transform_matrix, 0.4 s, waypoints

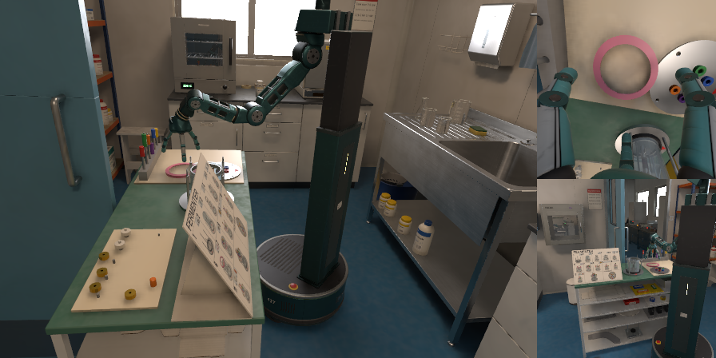R 395 451 114, 0 0 -100, -90 -43 1, 148, tips 0 -85 153, 73 42 153, -74 42 153. Base. Camera -710 1354 655, 52 -74 -43, -80 -60 5
matrix: 0.427 -0.904 -0.004 0.395 -0.904 -0.427 -0.004 0.451 0.002 0.005 -1.000 0.114; gripper: 0.148; thumb: 0.000 -0.085 0.153; index: 0.073 0.042 0.153; middle: -0.074 0.042 0.153
base: 0.000 0.000 0.000

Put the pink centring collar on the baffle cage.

matrix: 0.457 -0.889 -0.004 0.412 -0.889 -0.457 -0.001 0.442 -0.001 0.004 -1.000 0.072; middle: -0.073 0.042 0.153
